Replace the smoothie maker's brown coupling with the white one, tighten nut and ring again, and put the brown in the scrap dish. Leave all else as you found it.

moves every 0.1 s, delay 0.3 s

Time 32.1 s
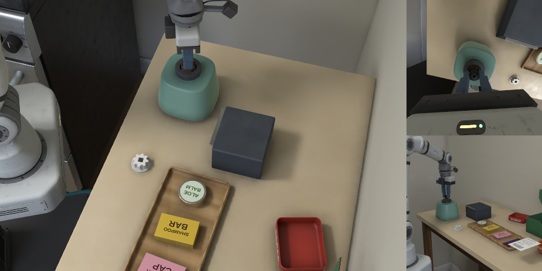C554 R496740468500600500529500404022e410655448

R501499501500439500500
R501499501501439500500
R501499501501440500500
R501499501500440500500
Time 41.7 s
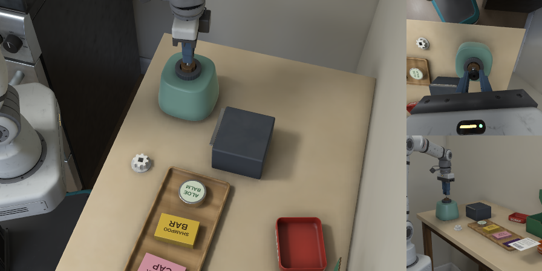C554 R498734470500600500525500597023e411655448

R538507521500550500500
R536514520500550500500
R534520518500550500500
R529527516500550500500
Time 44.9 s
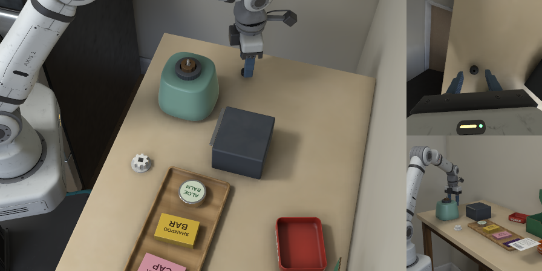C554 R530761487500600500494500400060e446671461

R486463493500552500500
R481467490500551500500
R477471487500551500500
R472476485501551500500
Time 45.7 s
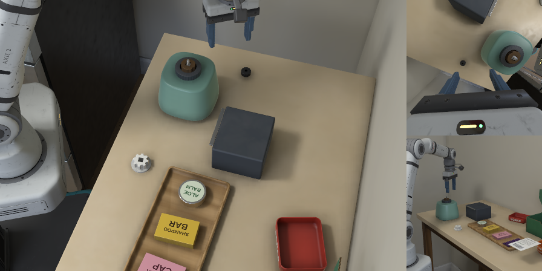C554 R516735479501600500400501492072e427660454

R465500481500551500500
R472504484500551501500
R480507489500548501500
R490505495500532501500
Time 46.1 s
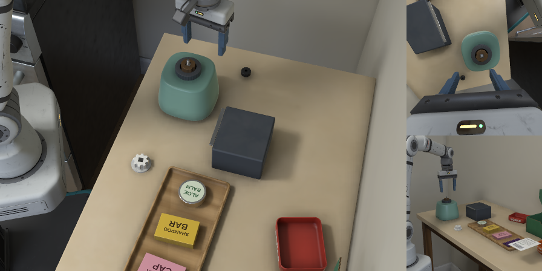C554 R502734472500600500419500559072e413656449

R496502498
hold
hold
hold
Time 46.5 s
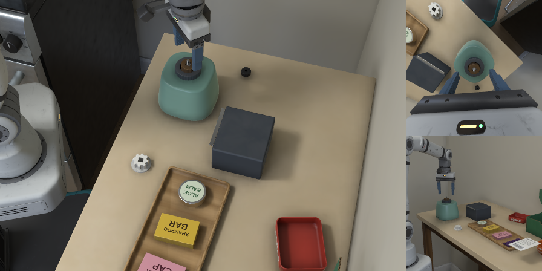C554 R497735469500600500454500589072e409654447

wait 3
R500508500
R500517500
R500523500
R500522501
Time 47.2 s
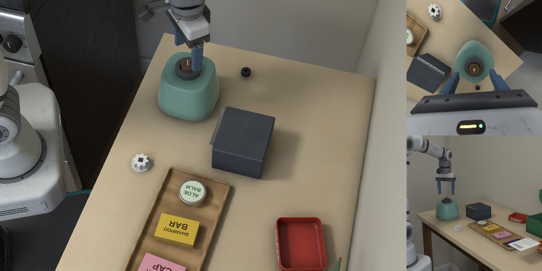C554 R497736468500600500453500589072e409655447

R500518500
R500513500
hold
hold
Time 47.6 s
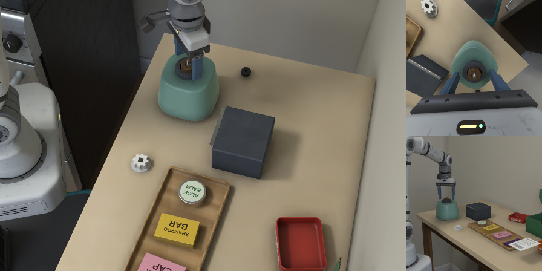C554 R497745469499600500453500588072e411655448

hold
R500500500
hold
R500500500500500500460
R500500500500500500460
R500500500500500500460
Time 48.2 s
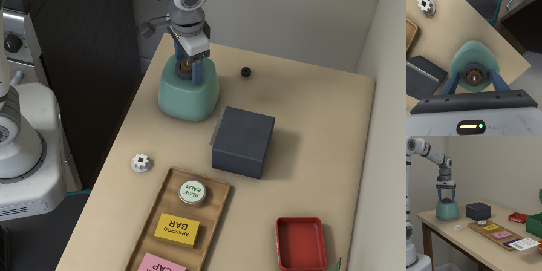C554 R497747469500600500453500588072e412655448

R500500500500500500460
R500499500500500500490
R500499500500500500490
R500500500500488499490
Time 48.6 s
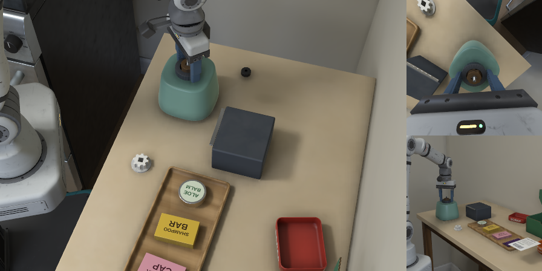C554 R497747469500600500453500588057e412655448

R500500500500466499500
R500501500499448500500
R500501500499440500500
R500501500500440499500
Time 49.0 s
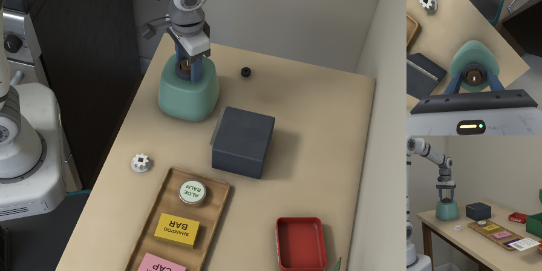C554 R497747469500600500438500578057e412655448

R500501500500440499500
R500501500500440499500
R501501500500440499500
R501500500500440499500
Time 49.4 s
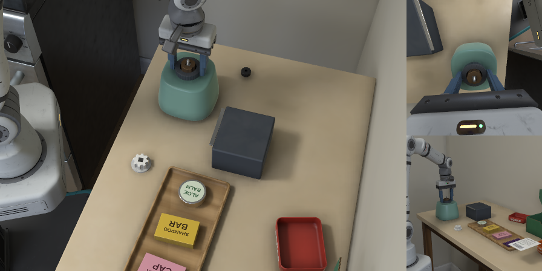C554 R497747469499600500400499508057e412655448

R501500500500440499500
R501499500500440499500
R501499500500441499500
R501499500501441499500
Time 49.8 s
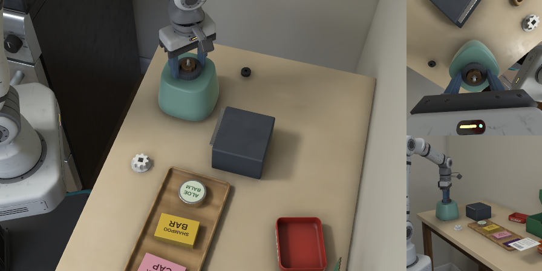C554 R496747469499600500427499431057e412655448

R501499500501440499500
R501499500501440499500
R501499500501440499500
R501499500501441499500
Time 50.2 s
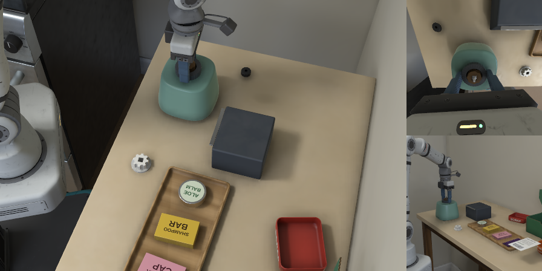C554 R496747469499600499501499400057e412655448

R501499501501440500500
R501499501501440500500
R501499501501440500500
R501499501501441500500
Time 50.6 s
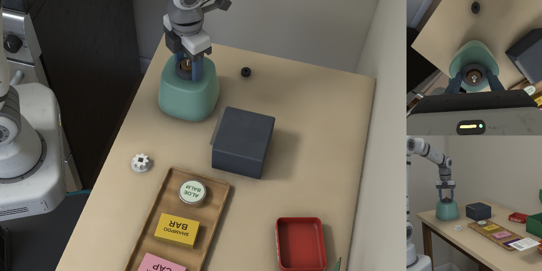C554 R496747468500600499574499433057e411655448

R501499501501441500500
R501499501500440500500
R500499501500440500500
R500499501500440500500
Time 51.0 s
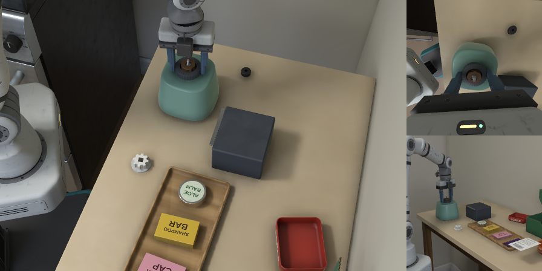C554 R497747468500600500600500509057e411655448

R500499501500440500500
R500499501500440500500
R500499500500441500500
R500499500500453500500
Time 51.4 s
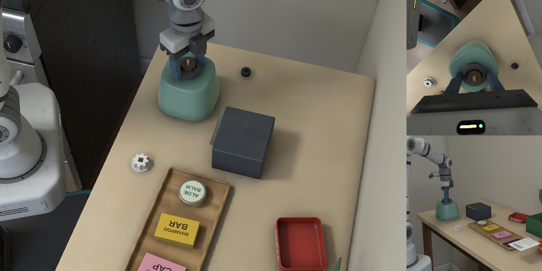C554 R497746468500600500560500580057e411655448

R500499500500475500500
R500499500500492500500
hold
hold
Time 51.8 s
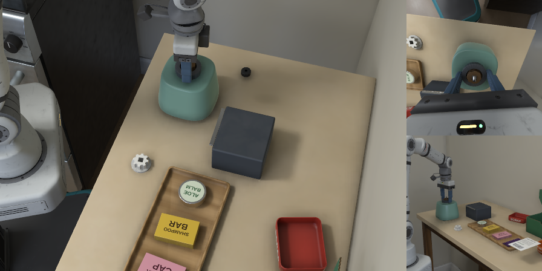C554 R497746469500600500502500600057e412655448

R500499500500500500510
R500499500500500500509
hold
hold
R500500500499504500500
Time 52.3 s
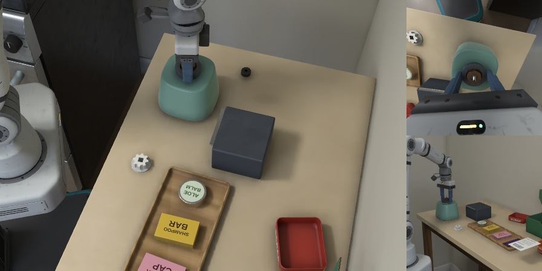C554 R497746469500600500501500600057e412655448

R500500500500523500500
R500500500500545500500
R500500500500558500500
R500500500500560500500
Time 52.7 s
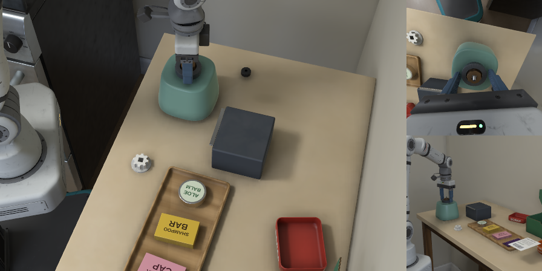C554 R497746469500600500505500600066e412655448

R500500500500560500500
R499500500500560500500
R500500500500560501500
R500500500501560500500
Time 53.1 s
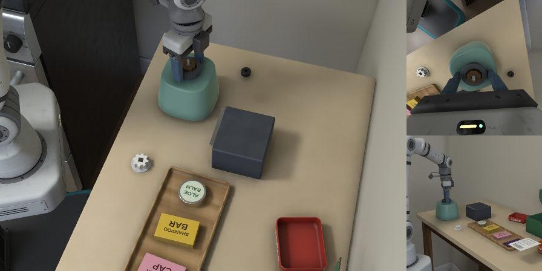C554 R497746469500600500574500568066e411655448

R500500500500561500500
R499500500500561500500
R500500500500560501500
R500500500500560500500
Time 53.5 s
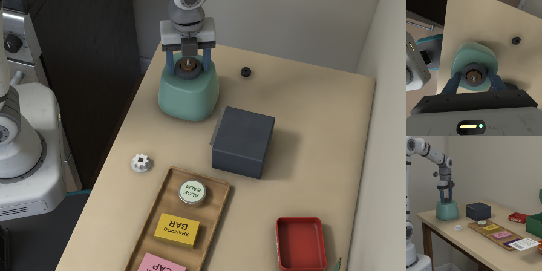C554 R497746469500600500600500491066e411655448

R500499500500560500500
R500499500500560500500
R500500500501561500500
R500500500500561500500
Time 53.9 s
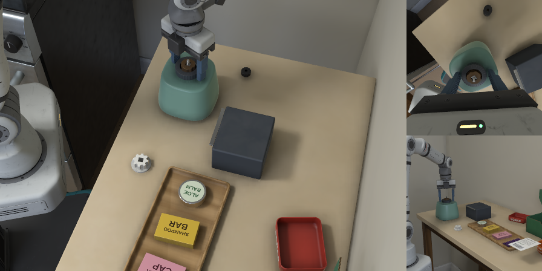C554 R497746469500600500560500420066e411655448

R500500500500560500500
R500500500500560500500
R500500500501560500500
R500499500501557500500
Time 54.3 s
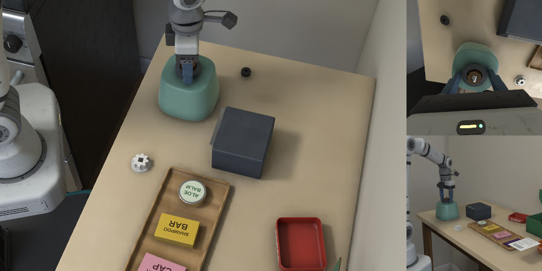C554 R497746469500600500480500402066e411655448

R500500500500537500500
R500500500500516500500
hold
hold
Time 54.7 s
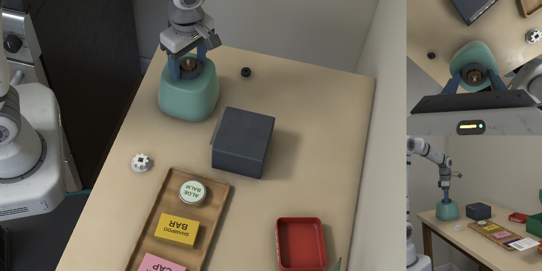C554 R497746469500600500416500446066e411655448

hold
hold
hold
R500501500
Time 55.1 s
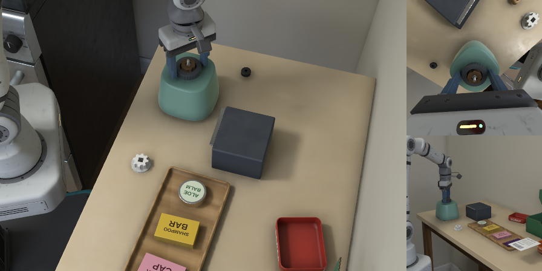C554 R497746469500600500413500451066e411655448

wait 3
R500499500500500500460
R500499500500500500460
R500500500500500500460
R500500500500500500460
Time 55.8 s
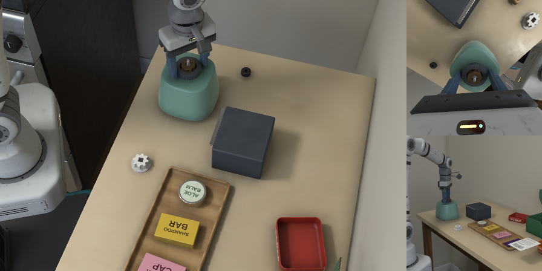C554 R497747469500600500413500451066e411655448

R501500501500500500490
R501500501500500500490
R501500501500496500490
R501500501500477500500
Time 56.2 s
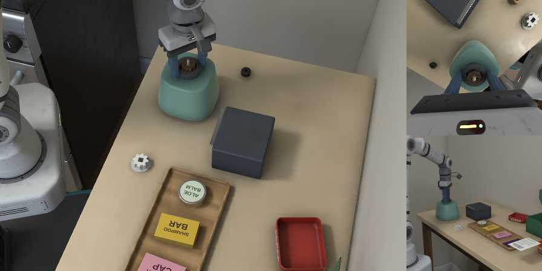C554 R497746469500600500413500451056e411655448

R501500501500455500500
R501500501500442500500
R501500500500439500500
R501500500500439500500
R501500500500439499500
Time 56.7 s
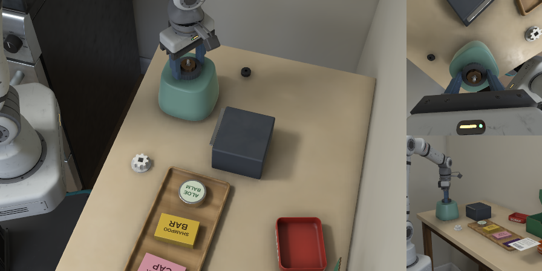C554 R497746469500600500439500421056e412655448

R501500500500439499500
R501500500500439499500
R501500500500439500500
R501500500500439499500
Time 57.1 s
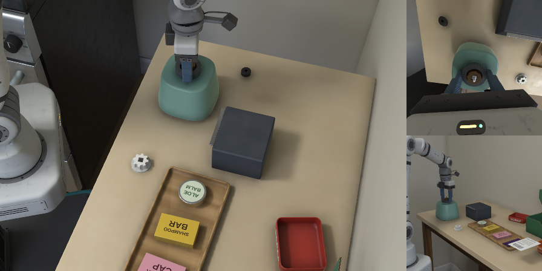C554 R497746469500600500518500402056e411655448

R501500500500439499500
R501500500500440499500
R501500500500440499500
R501500500500440499500
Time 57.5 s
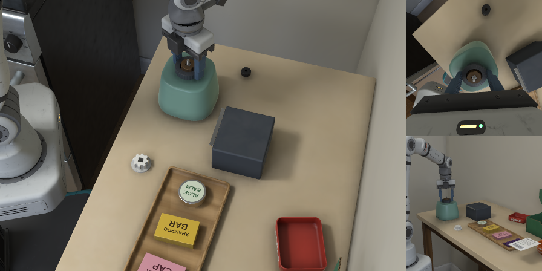C554 R497746469500600500585500448056e412655448

R501500500500439499500
R501499500500439499500
R501499500500439499500
R501499500500440499500
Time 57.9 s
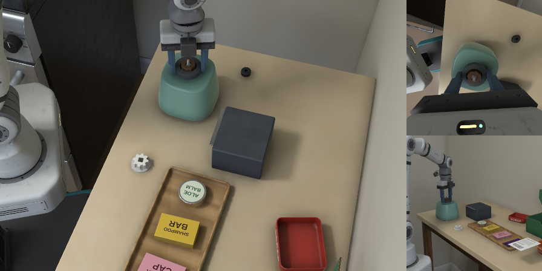C554 R497746469499600500596501528056e412655448

R501498500500440499500
R501498500500443499500
R500499500500463499500
R500500500500484500500
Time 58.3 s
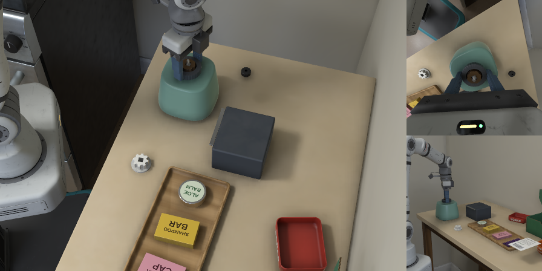C554 R497746469499600500543501590056e412655448

hold
hold
R500492500
R500485500501502500500
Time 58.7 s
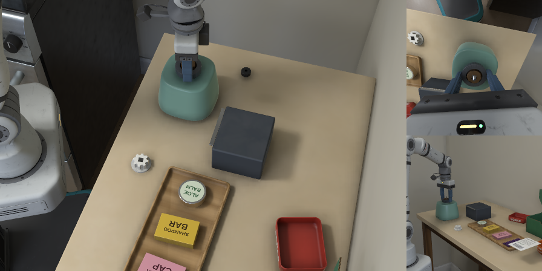C554 R497746469500600500500500600056e411655448

R500480500501511500500
R501480500500523500500
R505478500499536500500
R510477500500544500500
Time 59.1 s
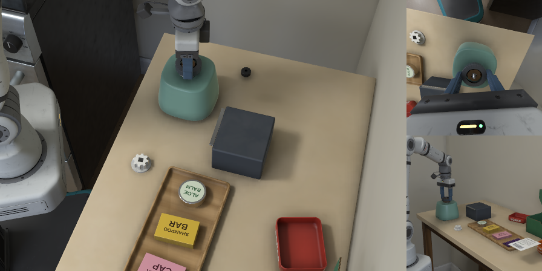C554 R497742469500600500502500600056e410655448

R526481500500549500500
R542488500500550500500
R552496499500550501500
R553500499500550500500
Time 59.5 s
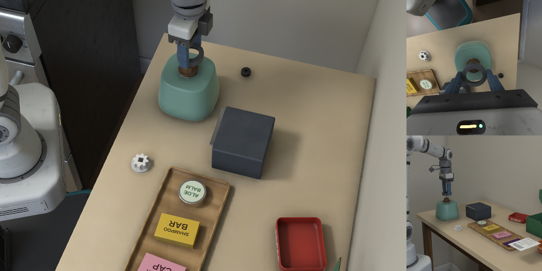C554 R500733469500600500551500586056e412655448

R552506499500550500500
R551513500500550499500
R547523499500550499500
R540531499500550499500
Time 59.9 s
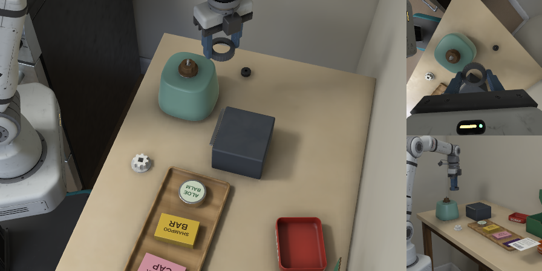C554 R520731468499600500595500533056e432662451

R531540499500550500500
R524546500500549500500
R517550500500549500500
R511551500500550499500
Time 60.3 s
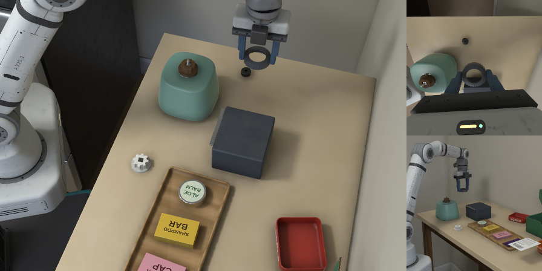C554 R538742468500600500593500464056e448671453

R506547500500550499500
R503540500500546499500
R501528500500530500500
R500517500
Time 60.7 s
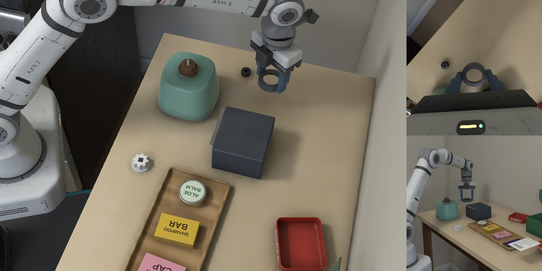C554 R544762468500600500549500413056e456678454

R499507500
hold
R500501500500500500500
hold
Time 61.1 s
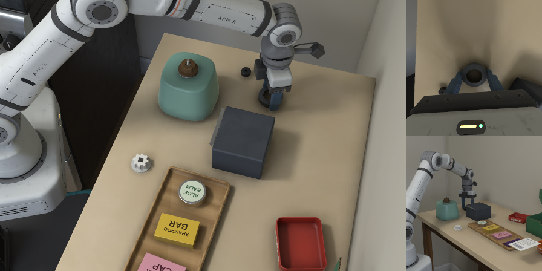C554 R544772468500600500516500401056e458680454

hold
R500500500
hold
hold
hold
R500500500500500500510
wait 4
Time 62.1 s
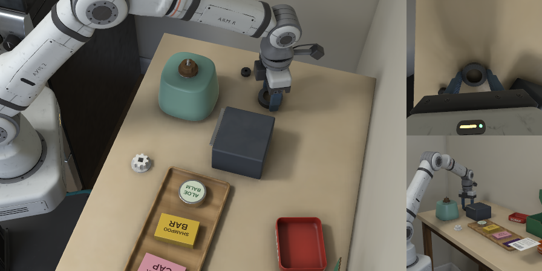C554 R544772468500600500516500401056e458680454

hold
R500496500
R500488500500499500500
R499477500500498500500
R497463500500496500500
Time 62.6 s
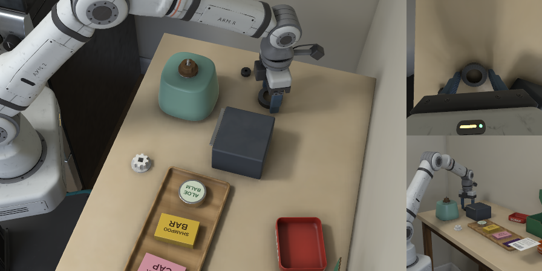C554 R544772468500600500516500401066e458680454

R494452500500495500500
R489446500500494500500
R482448500500494500500
R473452500500494500500
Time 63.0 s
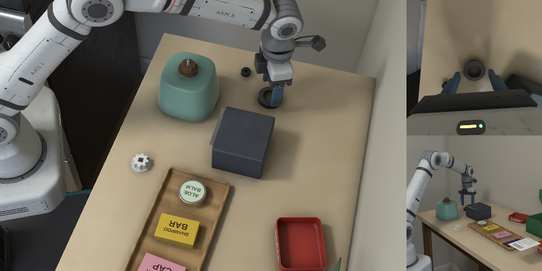C554 R544761468500600500520500402066e454676454

R463459500500494500500
R454469501500494500500
R448480501500494500500
R445490501500494501500
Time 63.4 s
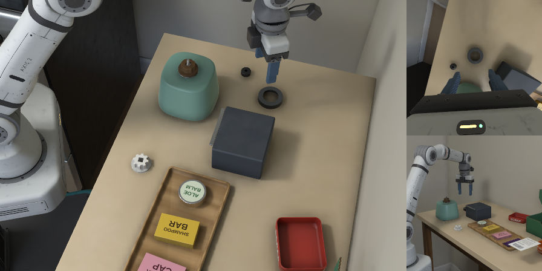C554 R536741468500600500528500404066e442667452

R444497500500494501500
R447500501500494501500
R453502501500494500500
R466505500500494500500
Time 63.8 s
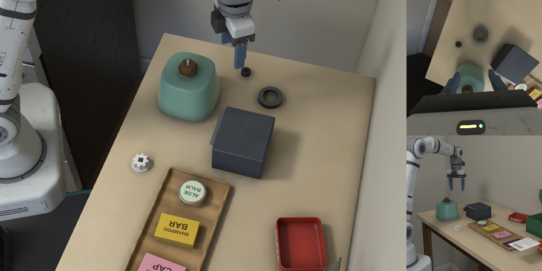C554 R515734468500600500536500407066e422658450

R479506500500495501500
R492504500500497501500
R498501501
hold
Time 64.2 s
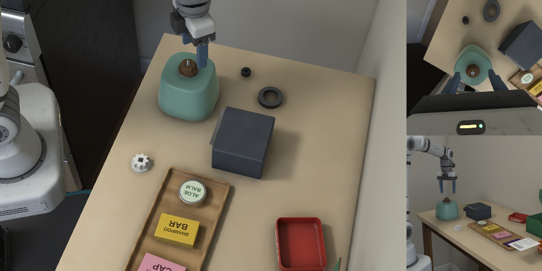C554 R498735468501600500544500410066e409655447

R500500500
hold
hold
hold
R500507500500500500478
